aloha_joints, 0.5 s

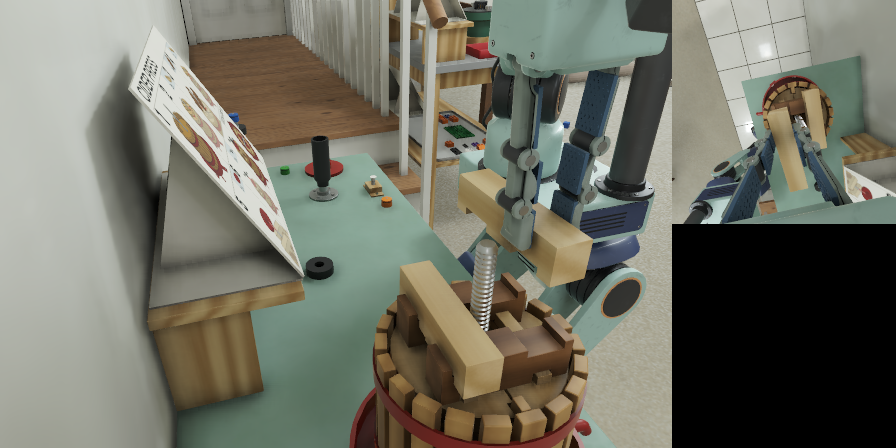R joints -45 29 23 63 -11 90 151, 320 463 1114, 0 -1 -100, 100 6 0, 31. Torso joints 287. Base. Camera 555 767 1317, -19 -85 -50, -97 25 -5
[-0.777, 0.505, 0.399, 1.103, -0.195, 1.576, 2.638, 0.22, 0.287, 0.000, 0.000, 0.000]

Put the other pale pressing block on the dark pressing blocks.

[-0.797, 0.530, 0.380, 1.186, -0.193, 1.450, 2.713, 0.00, 0.287, 0.000, 0.000, 0.000]
